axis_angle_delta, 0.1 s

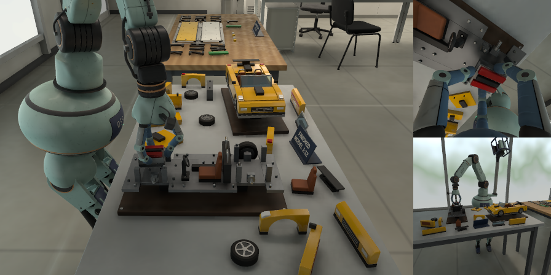R 264 -390 116, 0 0 -100, -100 -2 0, 43, tips 0 -22 145, 28 16 146, -30 18 146. Base. Camera 396 -1085 550, -2 87 -49, 100 2 0

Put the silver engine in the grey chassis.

position: 0.0 0.0 -1.0; rotation: -0.50 -0.22 0.84 0.2; gripper: 2.9; thumb: 0.0 1.1 -0.5; index: -2.4 -0.8 -1.0; middle: 2.5 -0.9 -0.9
base: 0.0 0.0 0.0
